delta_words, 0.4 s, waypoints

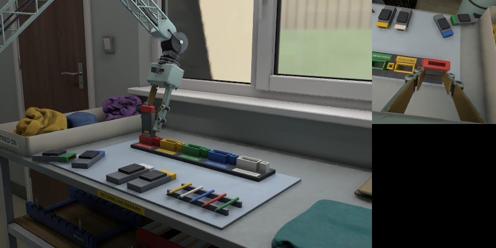R -136 342 1524, -26 91 -31, -76 1 65, 57. Base. Camera 439, 0 22 98, 100 0 0

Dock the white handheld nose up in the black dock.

R down 3 near 1 tipaway 0 open 14 B500500500
